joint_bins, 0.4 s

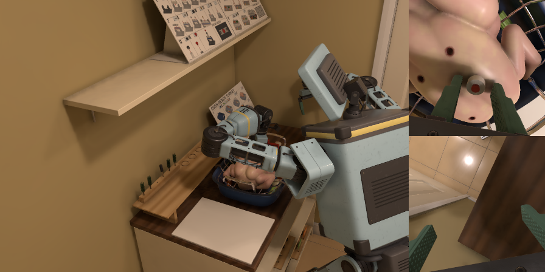R joints 128 17 -101 50 -72 110 -133, 593 -204 226, -27 -10 -96, 21 96 -16, 110. L joints 137 57 -103 129 -79 93 -36, 379 257 188, 1 11 -99, -96 29 3, 38. Torso joints 432. Base. Camera -855 936 1097, 82 -29 -49, -36 -93 -7

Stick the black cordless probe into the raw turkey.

129 128 128 128 128 128 128 255 141 132 129 123 138 135 115 88 127 128 128 128
